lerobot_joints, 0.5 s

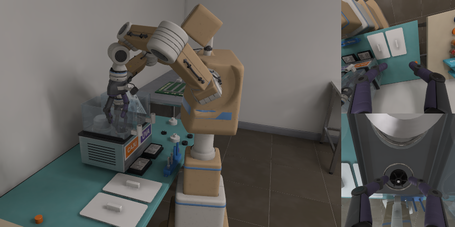R joints 99 -6 -127 63 -59 25 -92, 450 -93 225, -2 0 -100, -25 -97 0, 44, tips 0 -29 145, 0 31 146. L joints 151 44 -129 115 -76 36 37, 347 330 474, 8 -4 -100, 42 91 0, 48, tips 0 33 146, 0 -32 146. Torso joints 590. Base. Camera 77 1253 868, 7 -93 -37, -100 -9 3
{"right_j1.pos": 99.0, "right_j2.pos": -6.1, "right_j3.pos": -127.5, "right_j4.pos": 62.9, "right_j5.pos": -58.5, "right_j6.pos": 25.3, "right_j7.pos": -92.2, "right_grip.pos": 35, "right_thumb_x.pos": 0.0, "right_thumb_y.pos": -29.0, "right_thumb_z.pos": 144.6, "right_index_x.pos": 0.0, "right_index_y.pos": 31.3, "right_index_z.pos": 145.7, "left_j1.pos": 150.7, "left_j2.pos": 44.4, "left_j3.pos": -128.5, "left_j4.pos": 115.3, "left_j5.pos": -76.3, "left_j6.pos": 35.9, "left_j7.pos": 37.5, "left_grip.pos": 38, "left_thumb_x.pos": 0.0, "left_thumb_y.pos": 33.0, "left_thumb_z.pos": 146.1, "left_index_x.pos": 0.0, "left_index_y.pos": -32.1, "left_index_z.pos": 146.4, "t1.pos": 589.9, "forward.pos": 0.0, "left.pos": 0.0, "turn_left.pos": 0.0}

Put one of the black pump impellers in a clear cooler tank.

{"right_j1.pos": 101.4, "right_j2.pos": -5.4, "right_j3.pos": -126.3, "right_j4.pos": 64.7, "right_j5.pos": -59.8, "right_j6.pos": 26.2, "right_j7.pos": -91.9, "right_grip.pos": 56, "right_thumb_x.pos": 0.0, "right_thumb_y.pos": -43.1, "right_thumb_z.pos": 146.6, "right_index_x.pos": 0.0, "right_index_y.pos": 42.0, "right_index_z.pos": 146.6, "left_j1.pos": 150.7, "left_j2.pos": 44.4, "left_j3.pos": -128.5, "left_j4.pos": 115.3, "left_j5.pos": -76.4, "left_j6.pos": 35.9, "left_j7.pos": 37.5, "left_grip.pos": 39, "left_thumb_x.pos": 0.0, "left_thumb_y.pos": 33.3, "left_thumb_z.pos": 145.4, "left_index_x.pos": 0.0, "left_index_y.pos": -31.9, "left_index_z.pos": 146.4, "t1.pos": 589.8, "forward.pos": 0.0, "left.pos": 0.0, "turn_left.pos": 0.0}
